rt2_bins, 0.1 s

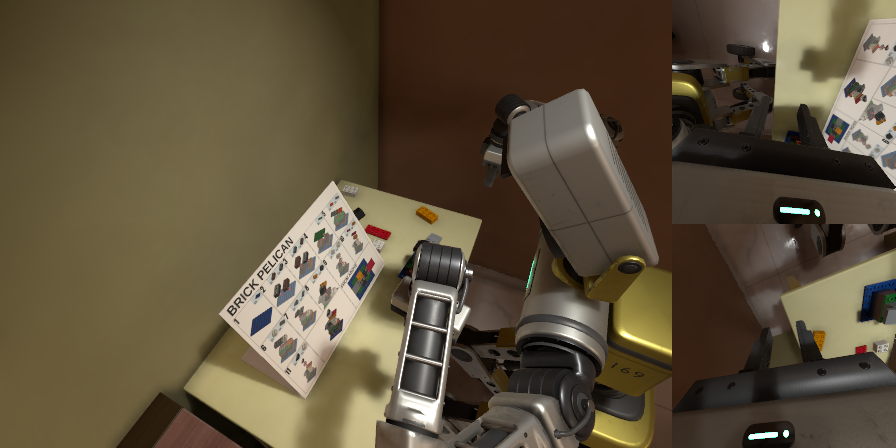R 250 -360 171, 0 0 -100, 11 99 0, 34. L 251 199 240, 0 0 -100, 99 -11 0, 39. Base. Camera 205 496 851, 38 -56 -73, -87 -49 -8

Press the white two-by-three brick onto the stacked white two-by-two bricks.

0 128 128 128 128 128 128 176 128 128 128 128 128 128 164 128 128 128
